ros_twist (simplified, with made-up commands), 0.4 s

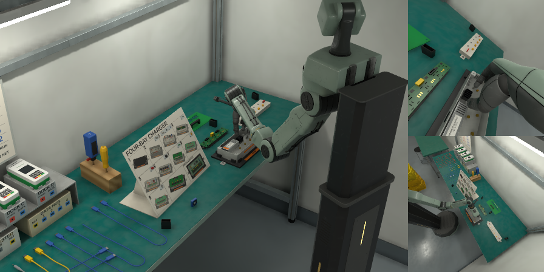R 684 -170 81, -2 9 -100, 31 -95 -9, 22, tips 20 27 149, 20 83 150, 8 54 76, -14 51 68. Base. Camera -993 1283 1428, 68 -50 -53, -59 -81 0

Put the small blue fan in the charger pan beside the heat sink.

twist: {linear: {x: -0.002, y: 0.005, z: 0.000}, angular: {x: 0.00, y: 0.00, z: 0.00}}
gripper: {position: 0.018}
thumb: {thumb_x: 0.000, thumb_y: 0.000, thumb_z: 0.000}
index: {index_x: 0.000, index_y: -0.009, index_z: -0.003}
middle: {middle_x: -0.002, middle_y: -0.001, middle_z: 0.021}
ring: {ring_x: 0.000, ring_y: -0.003, ring_z: 0.016}
cmd_vel: {linear: {x: 0.000, y: 0.000}, angular: {z: 0.000}}
